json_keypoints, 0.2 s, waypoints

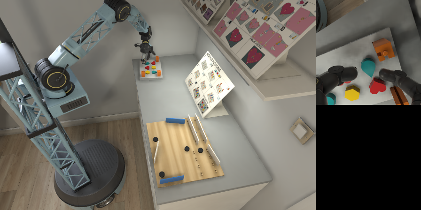R 805 270 53, 0 0 -100, 82 57 0, 39, tips 0 -32 158, 30 125 157, 0 30 160, -30 123 159. Camera 50 -967 966, 41 57 -71, 82 -57 1
{"arm": {"points": [804.2, 270.5, 173.5, 780.1, 253.6, 53.4, 829.0, 287.1, 53.5], "thumb": [0.0, -32.5, 157.8], "index": [30.3, 124.6, 157.0], "middle": [0.0, 30.2, 160.2], "ring": [-30.3, 122.8, 158.8]}}

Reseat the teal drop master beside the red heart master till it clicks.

{"arm": {"points": [804.3, 270.6, 165.3, 780.3, 253.8, 45.2, 829.0, 287.2, 45.3], "thumb": [0.0, -32.1, 157.4], "middle": [0.0, 30.6, 159.7], "ring": [-30.3, 124.9, 156.7]}}
